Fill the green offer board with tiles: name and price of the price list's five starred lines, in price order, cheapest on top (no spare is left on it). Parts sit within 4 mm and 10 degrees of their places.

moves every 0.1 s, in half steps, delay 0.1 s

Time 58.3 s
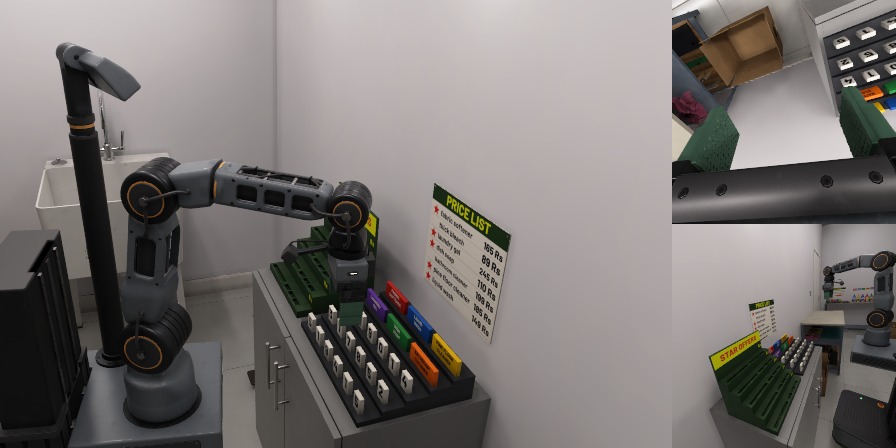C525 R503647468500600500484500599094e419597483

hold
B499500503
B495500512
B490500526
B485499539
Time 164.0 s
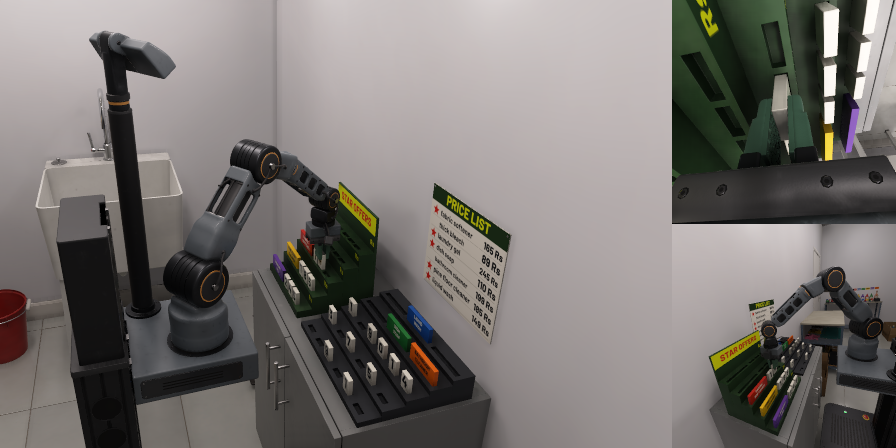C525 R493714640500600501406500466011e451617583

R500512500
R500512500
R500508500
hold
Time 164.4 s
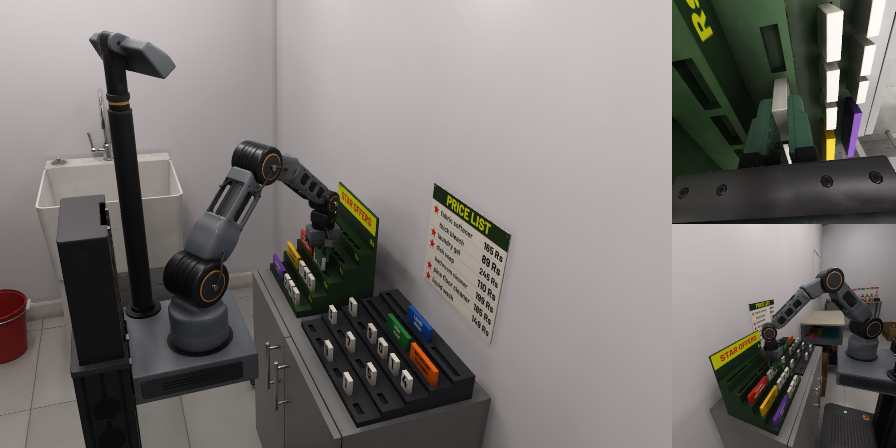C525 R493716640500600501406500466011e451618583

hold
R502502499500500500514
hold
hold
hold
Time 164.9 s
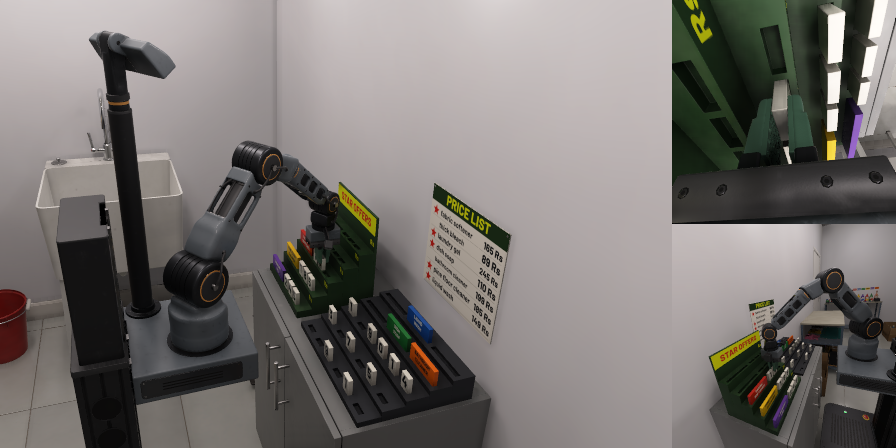C525 R493716640500600501406500466018e451618583

R500500500
hold
R500488500
R500470500
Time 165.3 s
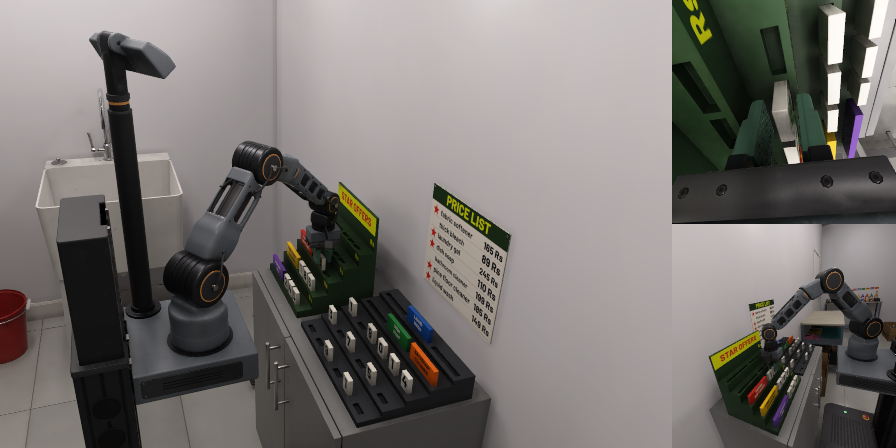C525 R493716640500600501406500466025e451618583

R504458483
R513454454
R520464426
R526482405
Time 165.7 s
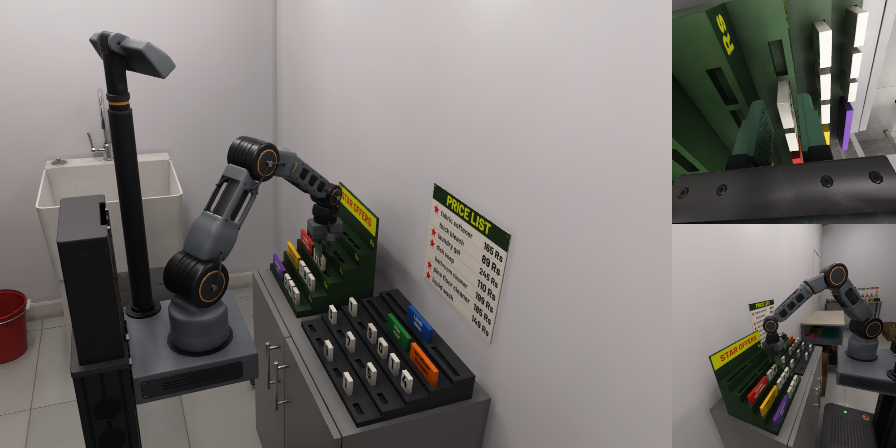C525 R497706629500600501406500466025e449611575

R528500398
R529508397
R529510397
R529512397
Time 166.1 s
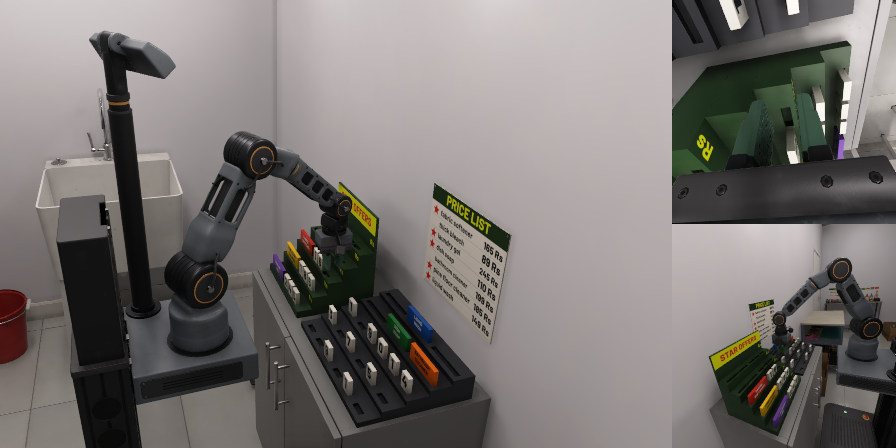C525 R502708609500600501406500466025e449607565

R529514394
R528514395
R529512397
R531514396
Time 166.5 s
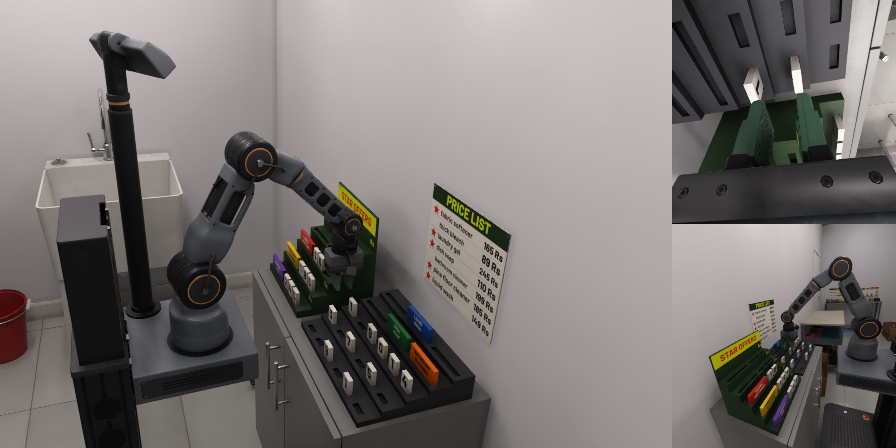C525 R509710586500600502406500466025e451605556

R531514396
R529512397
R529514397
R529514397
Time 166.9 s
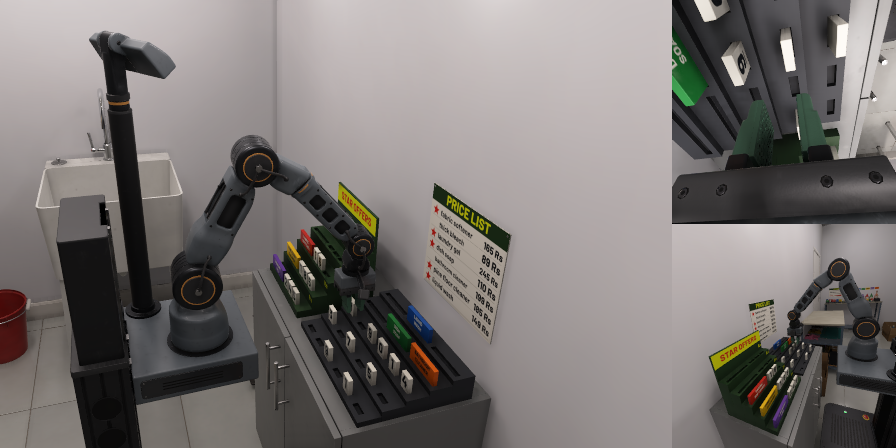C525 R516713563500600501406500466025e454606549

R531516396
R531520396
R529530403
R528542411
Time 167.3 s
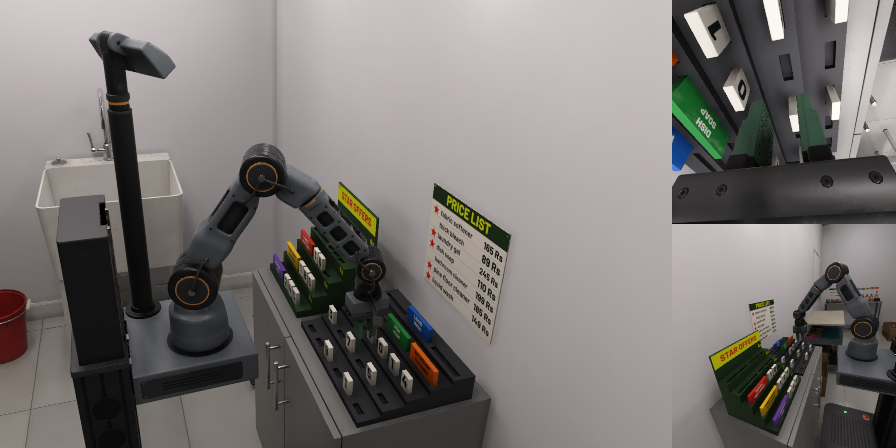C525 R522718541500600501406500466025e461609540

R521546433
R512546465
R505534488
hold
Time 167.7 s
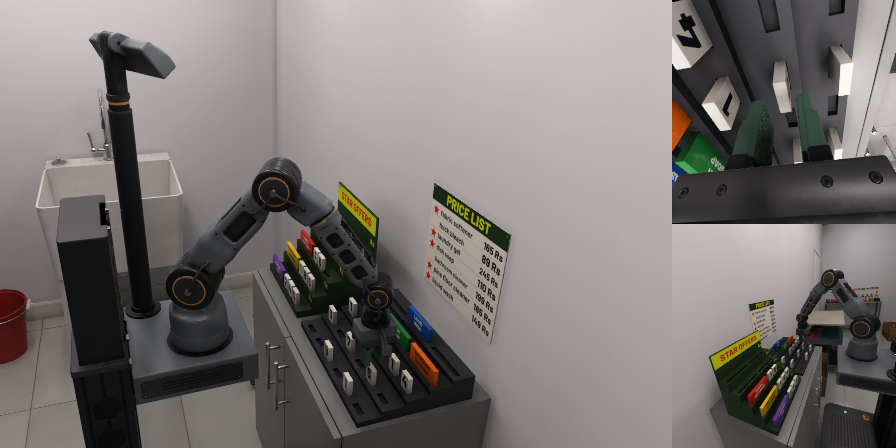C525 R525727531500600501406500466025e468614536

hold
R500500500
hold
R500508500
R500520500
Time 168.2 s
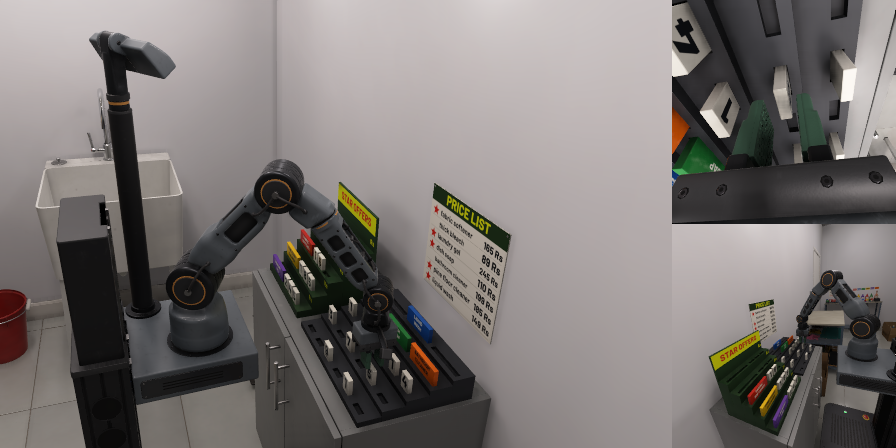C525 R525728531500600501406500466025e469614536

R500528500
R500528500
R500520500
R500510500
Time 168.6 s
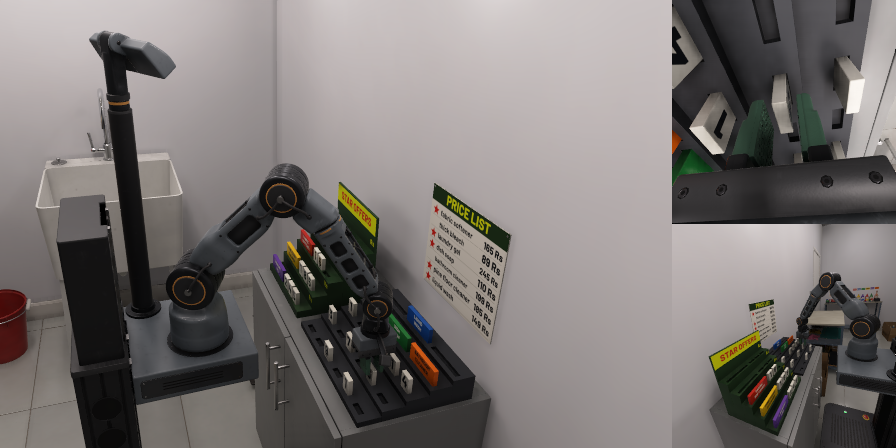C525 R525734531500600501406500466025e472617536

hold
hold
R500500500499500498475
hold
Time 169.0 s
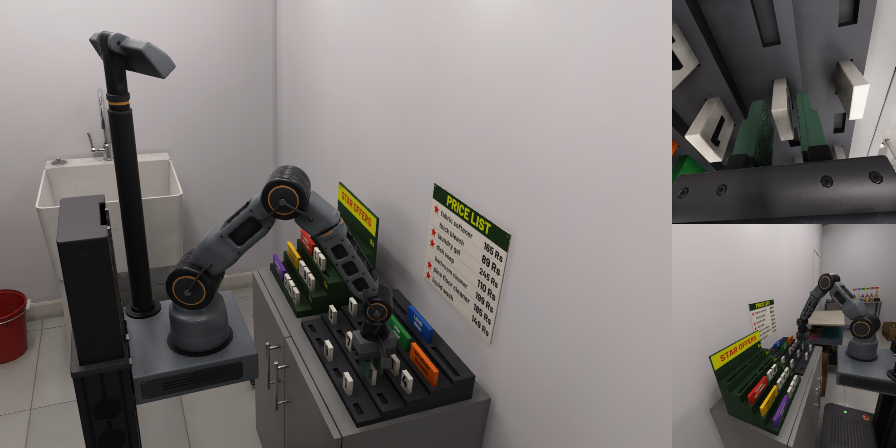C525 R525734531500600500406500466025e472617536

hold
hold
hold
hold
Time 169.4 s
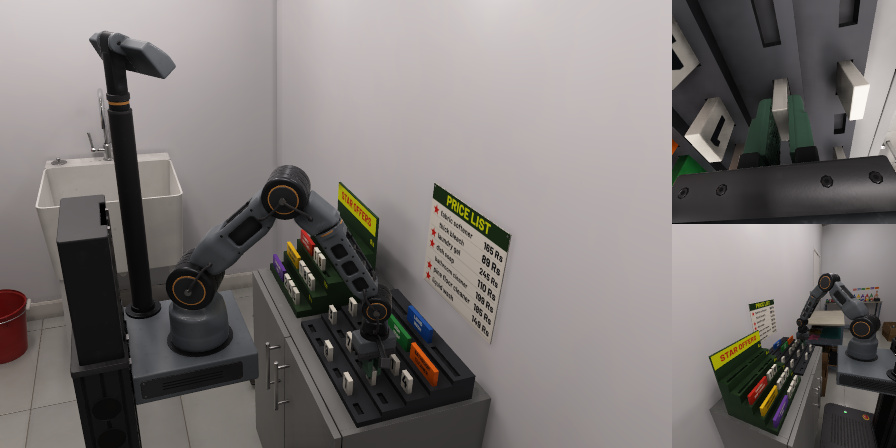C525 R525734531500600500406501466011e472617536

hold
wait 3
R500480500
R500458506
R491444529
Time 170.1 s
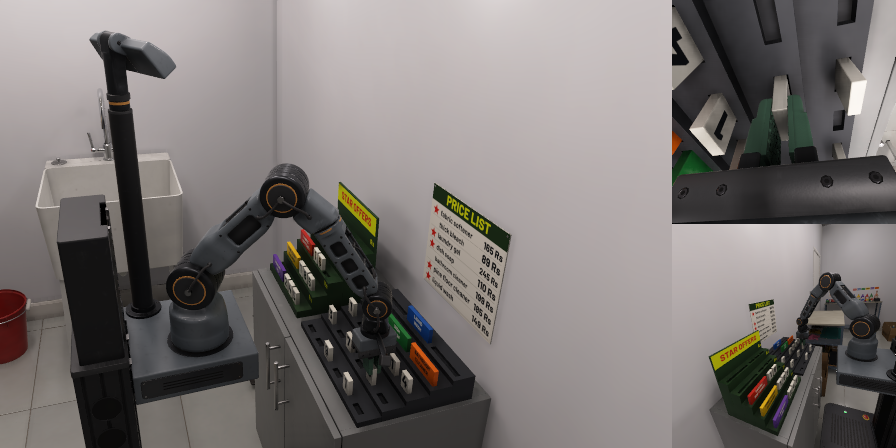C525 R525730532501600500406501466011e469615536

R484440557
R476448582
R474462595
R474472600
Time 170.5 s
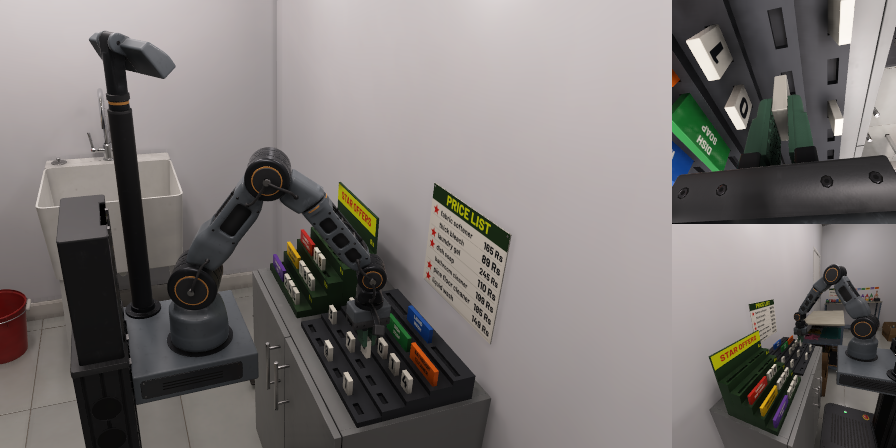C525 R520718548501600500406501466011e460608544

R472476605
R472480605
R471482603
R472480605
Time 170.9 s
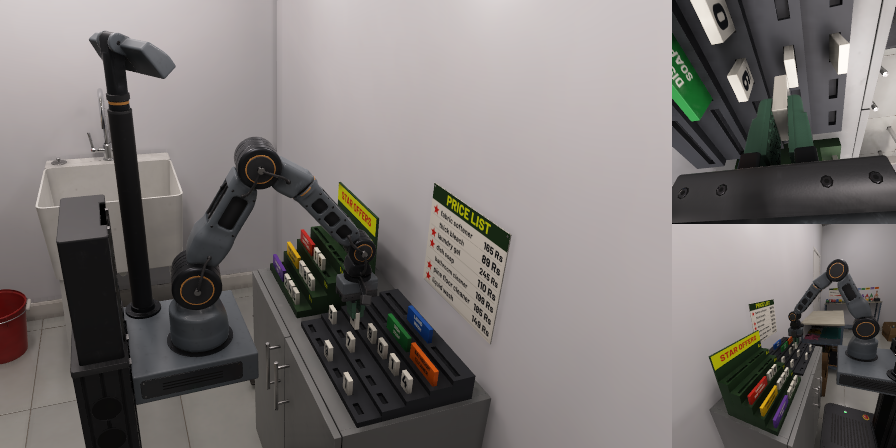C525 R514714570501600500406501466011e454606552

R472478605
R472480605501500502500
R472480605
R472480605
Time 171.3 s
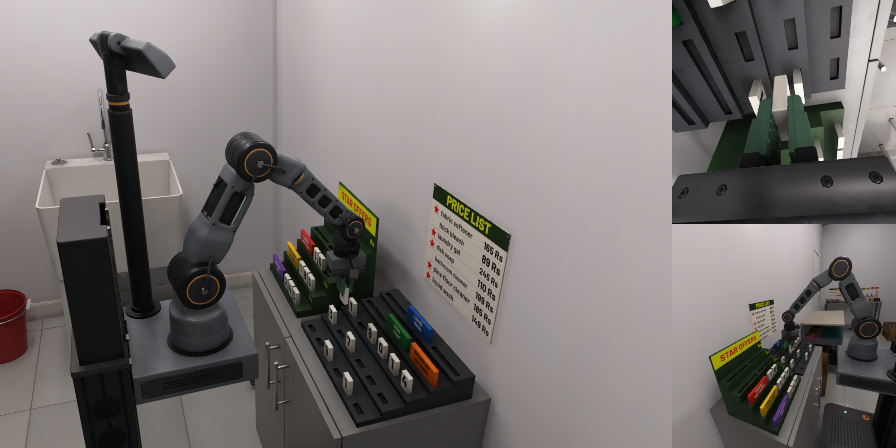C525 R507709593500600500406500466011e450605559

R474482603
R473484606
R473488606
R474500600
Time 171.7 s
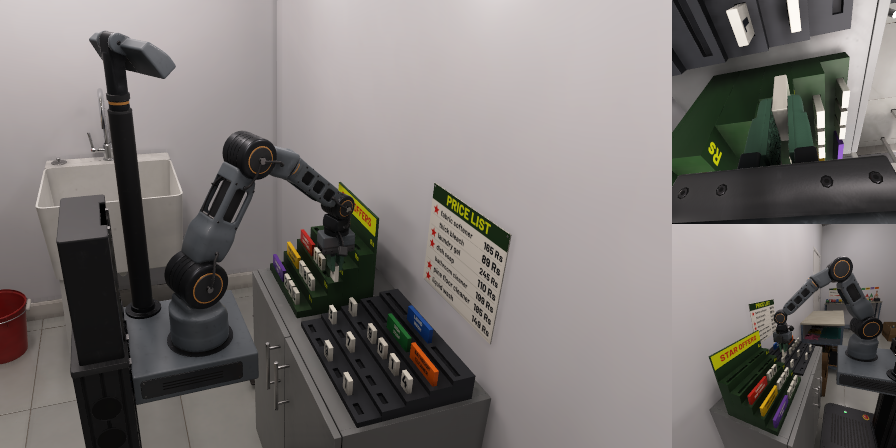C525 R500705619500600500406500466011e449608568

R477514592
R485530561
R494536527
R500524506
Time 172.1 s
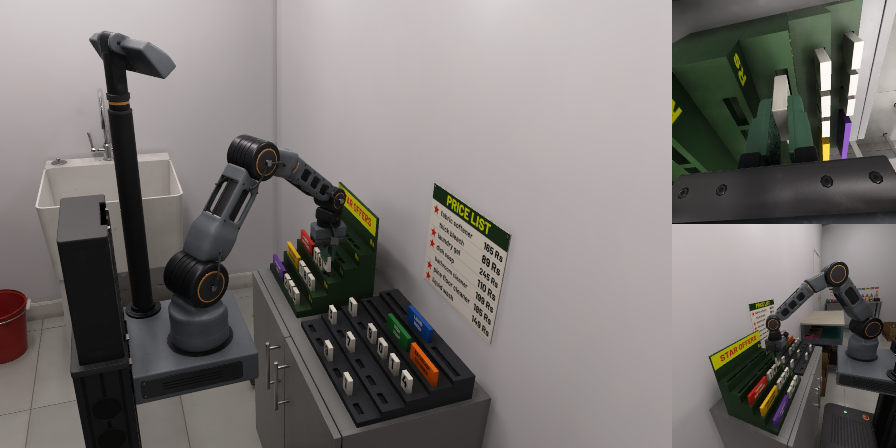C525 R497711630500600500406500466011e450613576

hold
R500500500
hold
hold
R499504498
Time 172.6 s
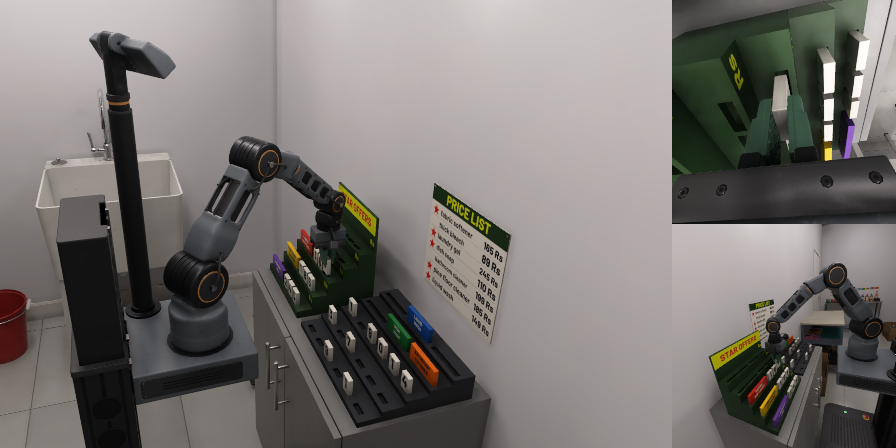C525 R497711630500600501406500466011e451613577

R499508498
R500510500
R500512500
R500512500
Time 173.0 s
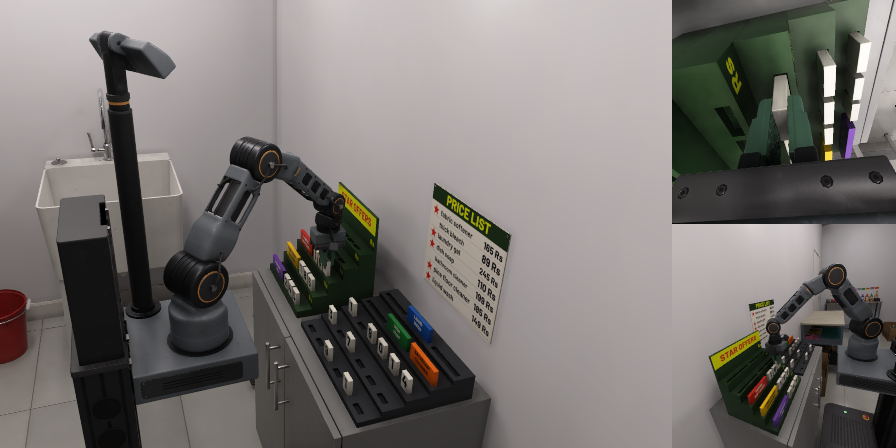C525 R497714630500600501406500466011e451614577

R500510500
R500510500
R500510500
hold
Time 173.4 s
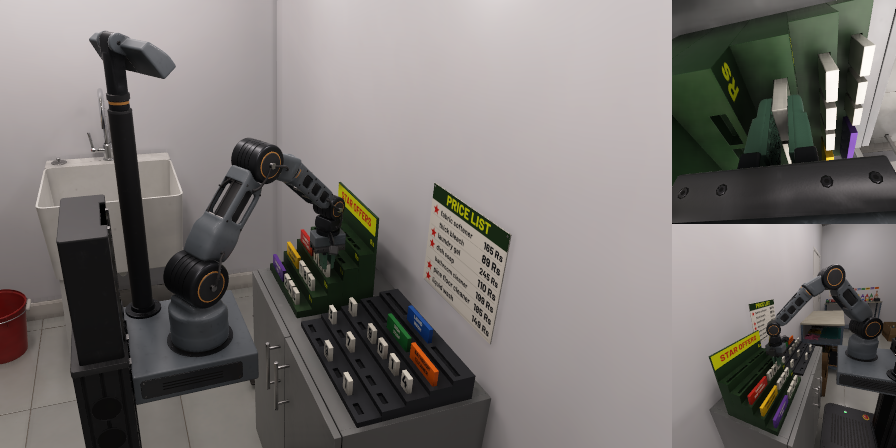C525 R497716630500600500406500466011e452615578

R500502500
hold
hold
R500502500500500500514
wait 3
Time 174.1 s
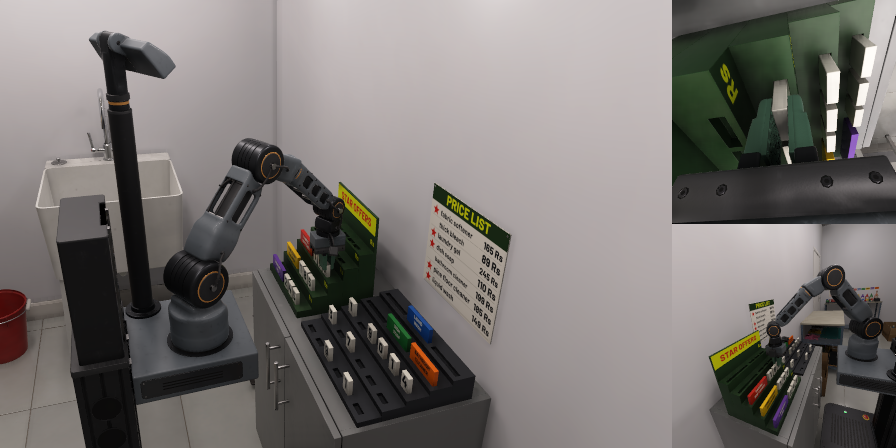C525 R497716630500600500406500466015e452615578

hold
hold
R502488499
R502468499
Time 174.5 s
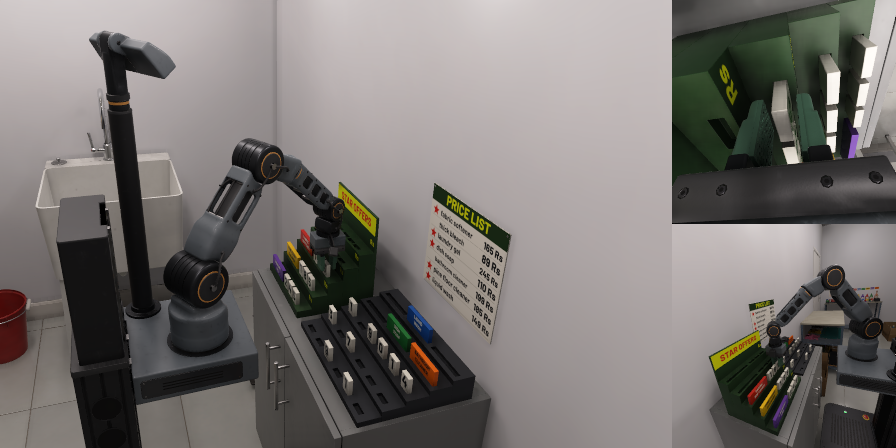C525 R497716630500600500406500466025e452614578

R512454487
R533448465
R555458444
R568476429
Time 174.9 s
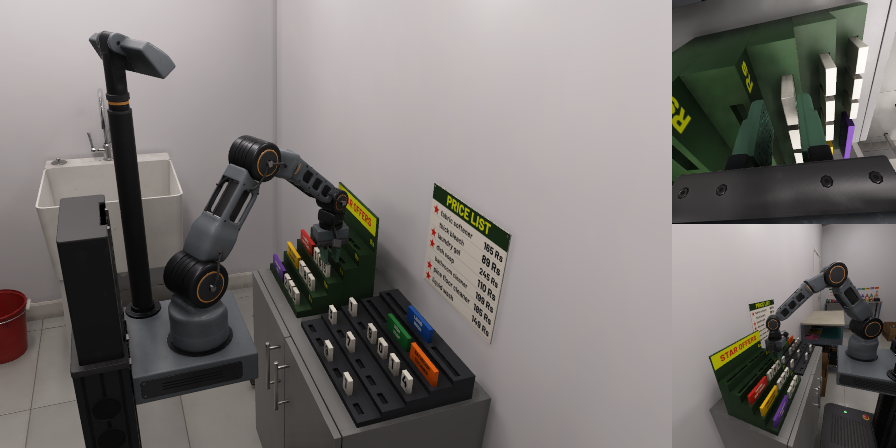C525 R504706623500600501406500466025e451611572

R576492423
R577500421
R577504421
R577504421
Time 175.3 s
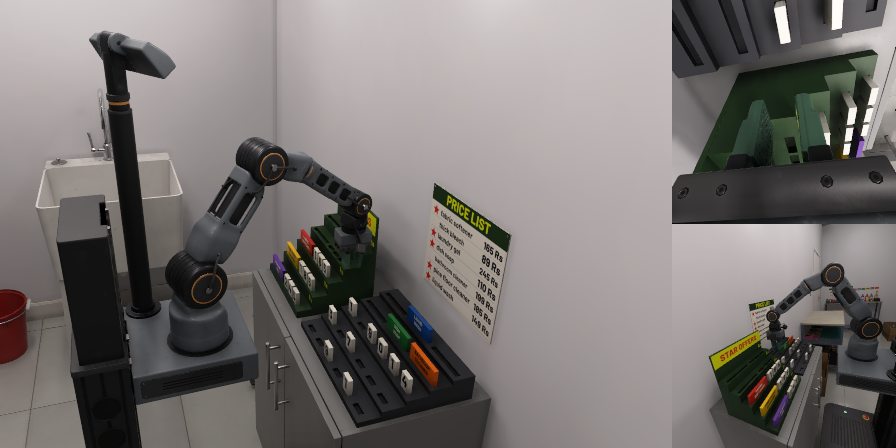C525 R521705606500600501406500466025e459612566

R577504421
R577504421
R577504421
R579504420
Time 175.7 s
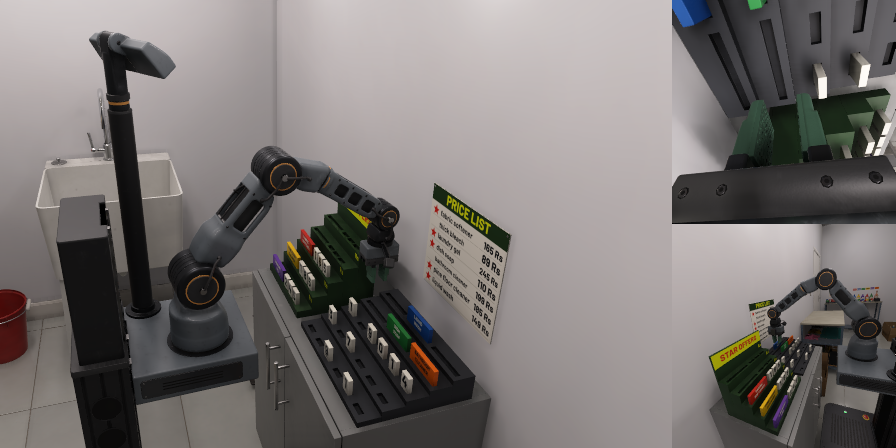C525 R538706589500600501406500466025e468617560

R579506420
R577510421
R574518424
R568532432
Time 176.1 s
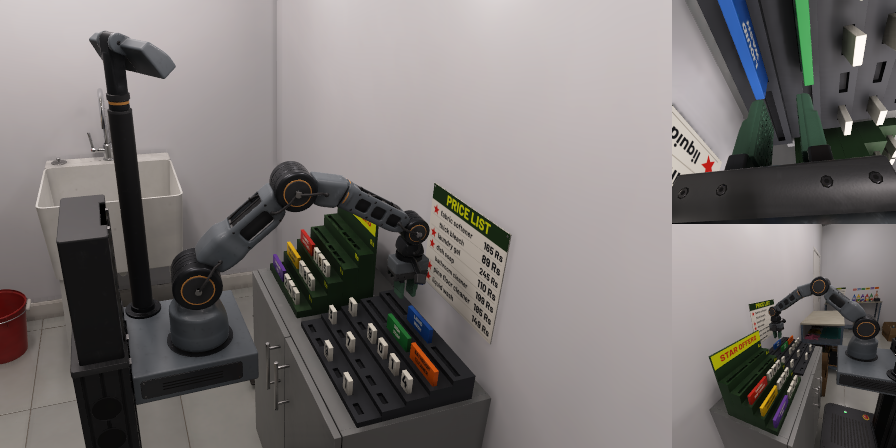C525 R553707574500600501406500466025e478626554

R551544449
R527546473
R509532492
R502514499
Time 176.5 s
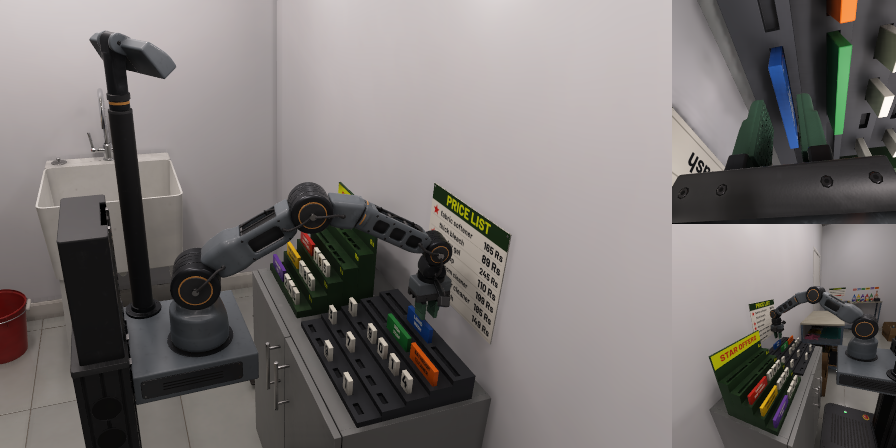C525 R563717564500600500406500466025e485634551

R500504500
hold
hold
hold
R501512502
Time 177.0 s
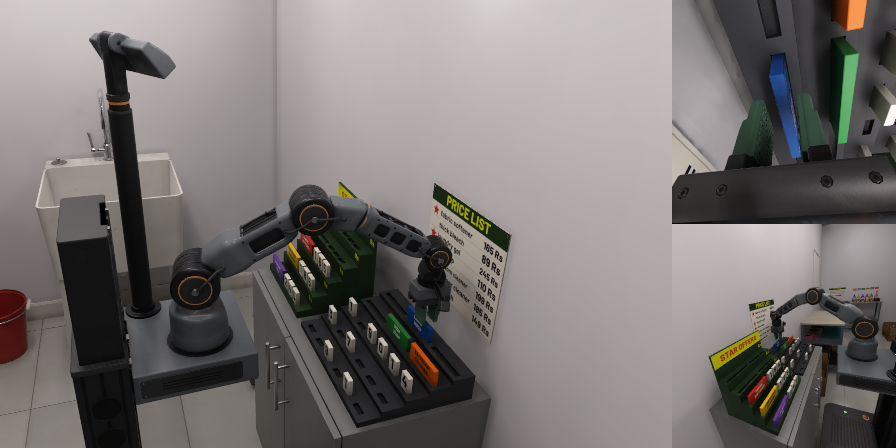C525 R563717564500600500406500466025e485634552

R501526502
R498532501
R497528500
R500516500
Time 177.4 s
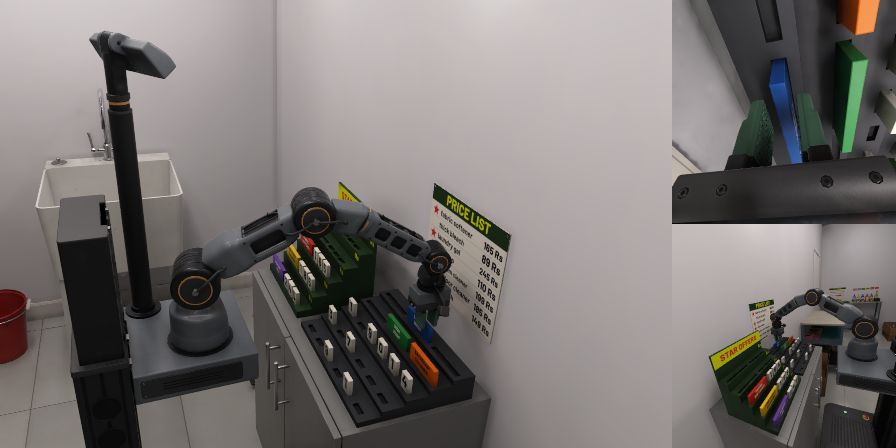C525 R563723565500600500406500466025e487637552

hold
hold
R500498500500500500475
hold
R500500500
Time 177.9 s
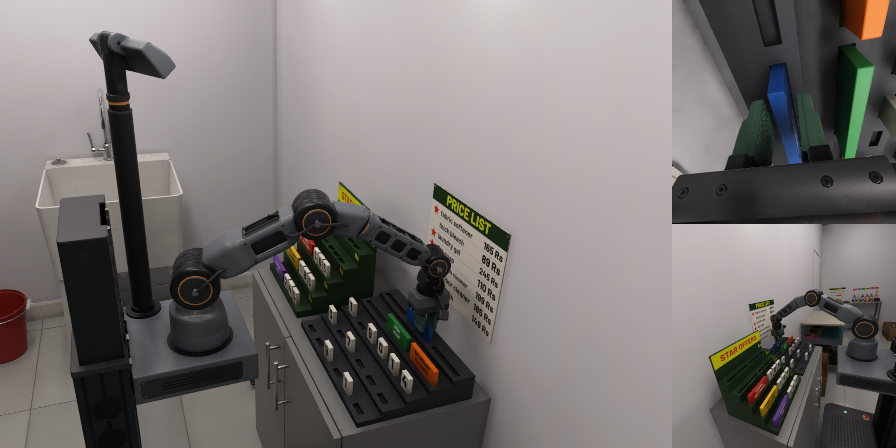C525 R563724565500600500406500466025e487637552

hold
hold
hold
hold
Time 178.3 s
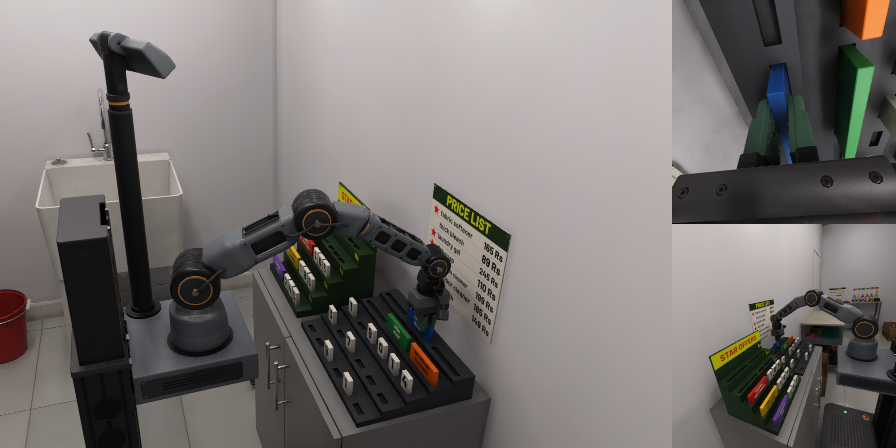C525 R563724565500600500406500466011e487637552

hold
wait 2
R500480500
R497458503
R491434511
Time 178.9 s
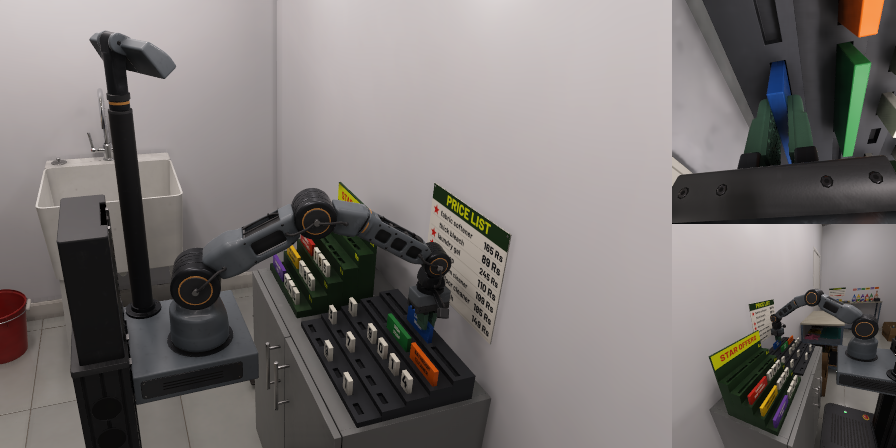C525 R563719565500600500406500466011e485635552

R480422523
R466420540
R454426557
R446438569
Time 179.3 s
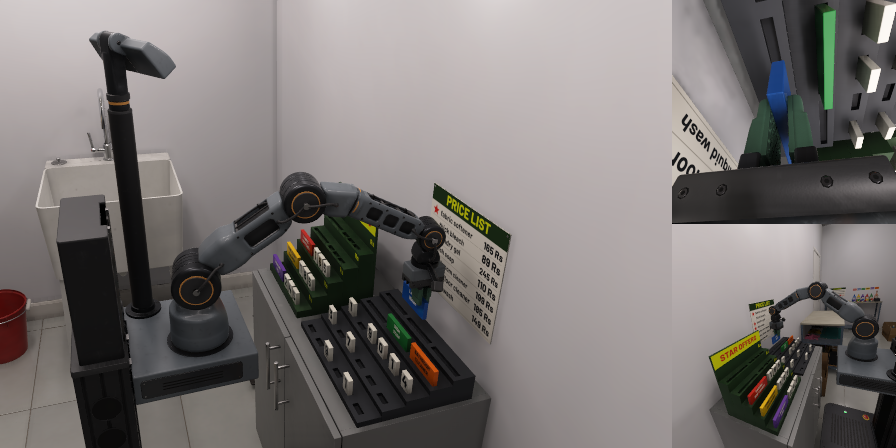C525 R554701575501600500406501466011e477624554

R441448576
R438458578
R437464580
R438468581
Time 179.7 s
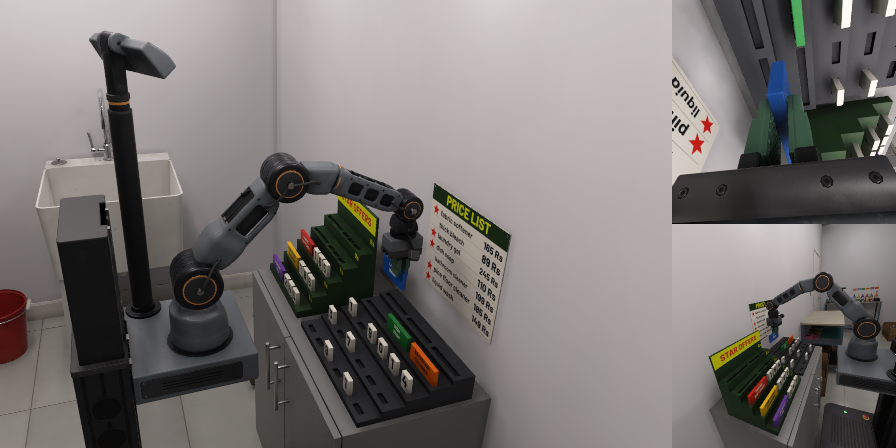C525 R540692592501600500406501466011e467616560

R438472584
R439476585501500502500
R441480587
R442482588
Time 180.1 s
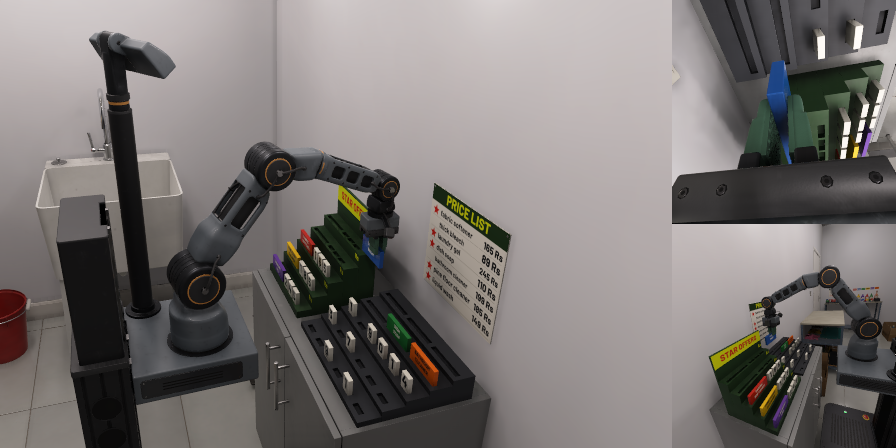C525 R527687611500600500406500466011e459612565

R443486590
R446490593
R447496594
R450498595
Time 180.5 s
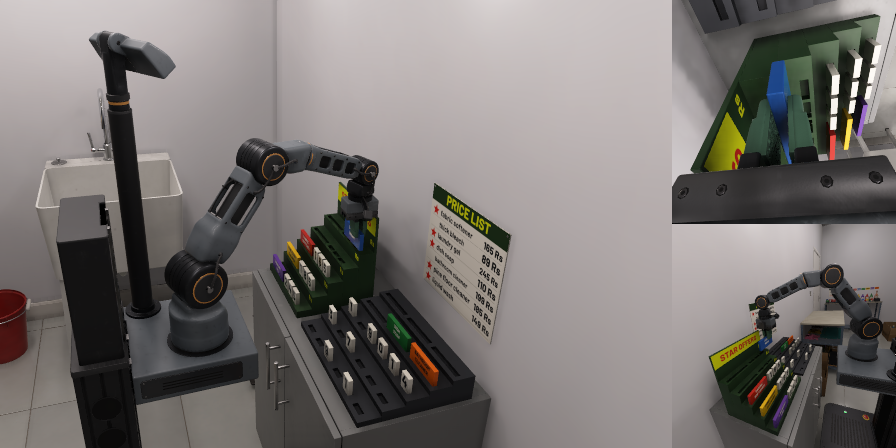C525 R516685629500600500406500466011e455613573

R451502596
R453508598
R454512596
R456518595
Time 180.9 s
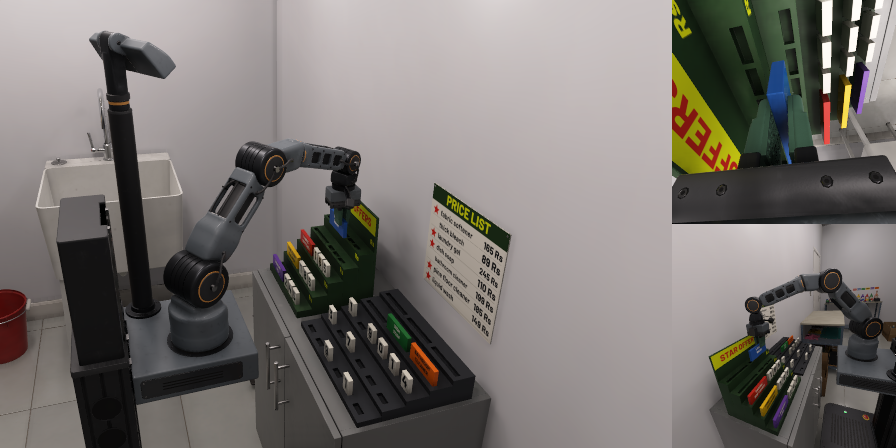C525 R505687650500600500406500466011e453620584

R459528592
R462544584
R469556570
R482554543
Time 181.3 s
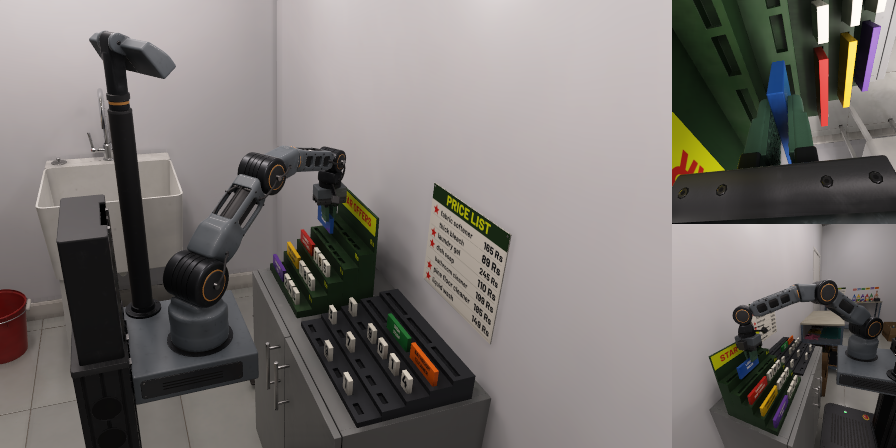C525 R496696669500600500406500466011e453632596

R493544517
R500524503
hold
hold
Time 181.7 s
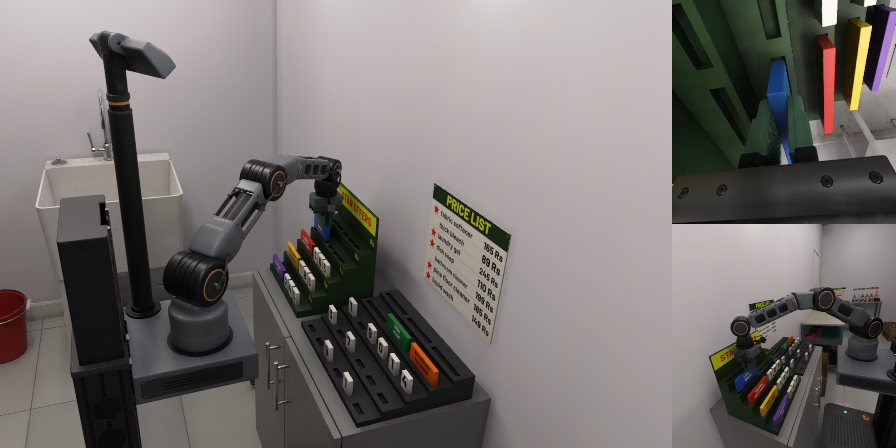C525 R495702671500600501406500466011e453635599

hold
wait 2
R499504498
R499508498
R500508500
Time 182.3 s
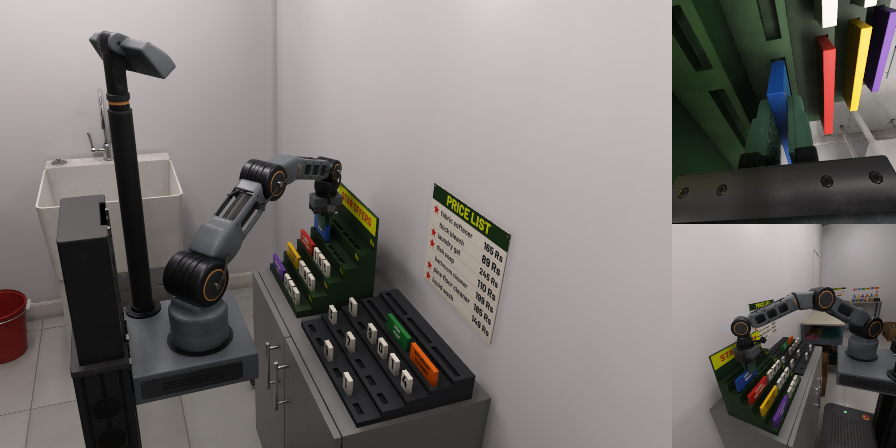C525 R495703671500600501406500466011e453634598

R500510500
R500512500
R500512500
R500510500
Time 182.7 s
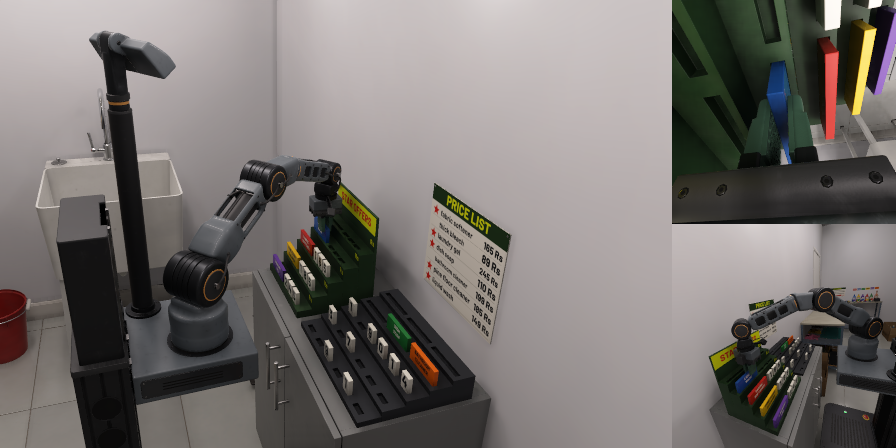C525 R495705671500600501406500466011e453635599

R500510500
hold
hold
hold
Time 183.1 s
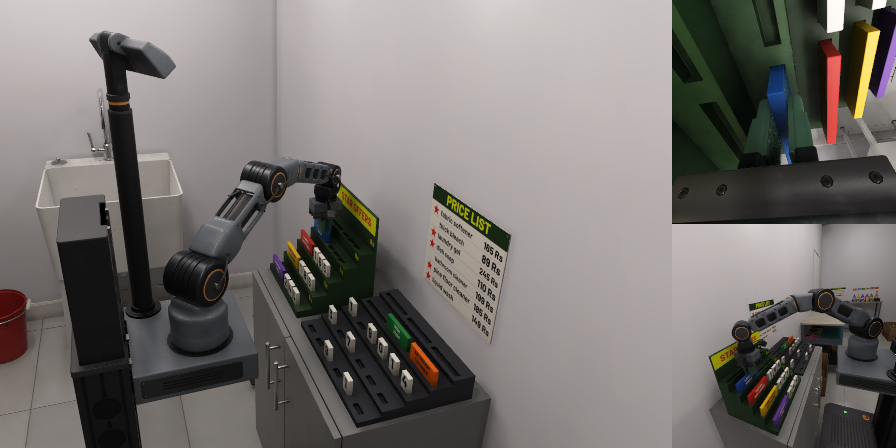C525 R495706671500600501406500466011e453636599

R502500499500500500514
hold
hold
hold
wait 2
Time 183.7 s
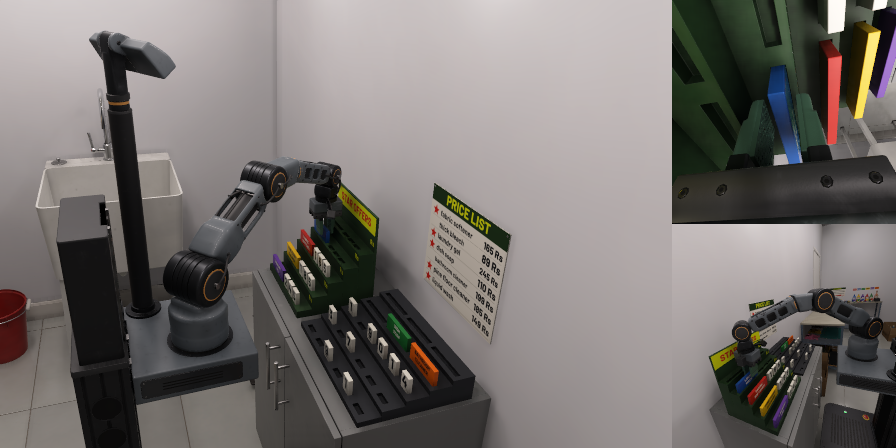C525 R495706671500600501406500466025e453636599

R500490500
R499472498
R504460486
R509456462
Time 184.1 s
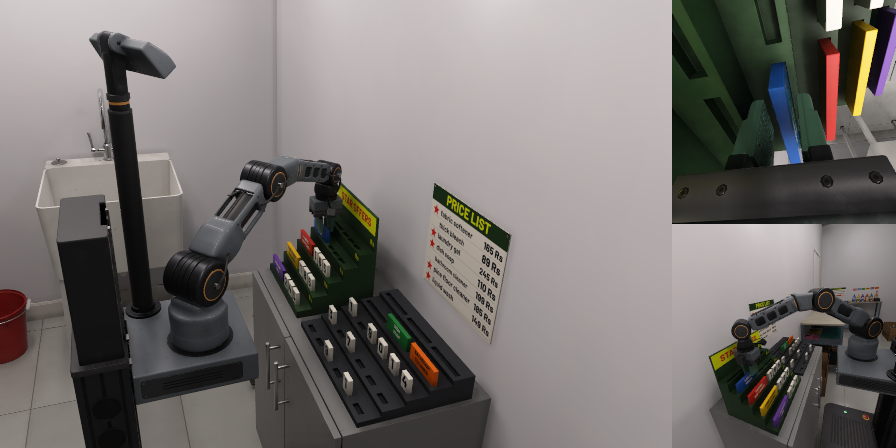C525 R495701670500600501406500466025e453633598

R520470435
R527494412
R530516401
R529524397
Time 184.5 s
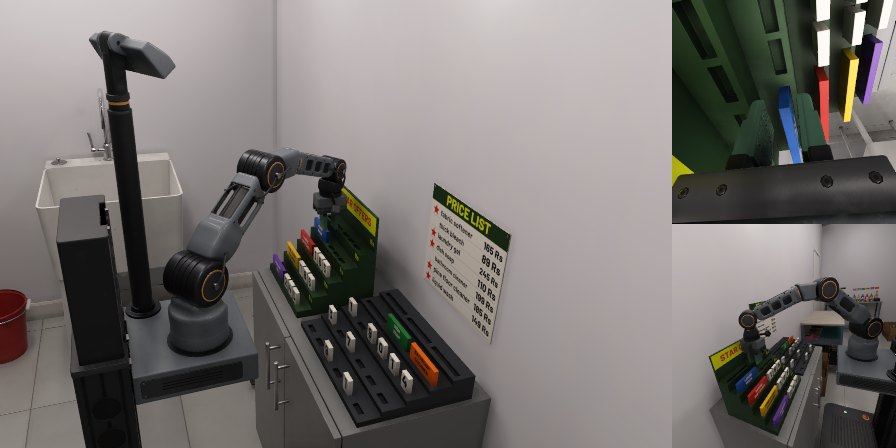C525 R500699655500600501406500466025e453622587

R529526400
R529528400
R529530400
R529530400
